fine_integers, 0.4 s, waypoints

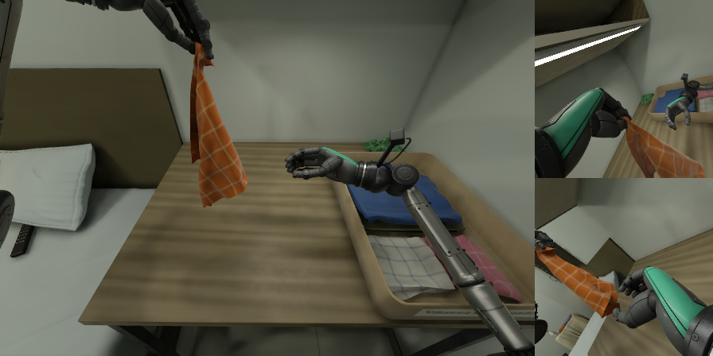R 535 -63 990, -24 96 -10, 97 24 -1, 34, tips 15 22 124, 21 71 125, 4 71 125, -13 72 122, -27 74 110. L 568 111 1212, 14 -46 -88, -53 72 -46, 0, tips 12 -46 123, 21 -53 126, 2 -51 125, -13 -47 122, -28 -49 110. Base. Head 0 32. Camera 154 0 1283, 76 0 -65, 0 -100 0
53545,-6292,98958,-10931,-13867,-9753,3416,1536,2210,12422,2109,7120,12549,408,7131,12532,-1275,7207,12162,-2709,7397,10953,56834,11146,121241,8949,-29072,7729,0,1210,-4619,12311,2085,-5295,12587,183,-5090,12538,-1300,-4667,12175,-2765,-4905,10960,0,0,0,-3,5593

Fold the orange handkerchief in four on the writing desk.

52944,-7103,99028,-11832,-13509,-10522,3398,1469,2173,12427,2106,7158,12547,406,7126,12535,-1271,7242,12157,-2721,7413,10953,56734,11422,121351,12264,-28459,7746,8,2047,-7947,10343,1929,-3101,11520,477,-3979,11902,-1299,-4745,12174,-2768,-4899,10960,-3,1,-2,-3,5599
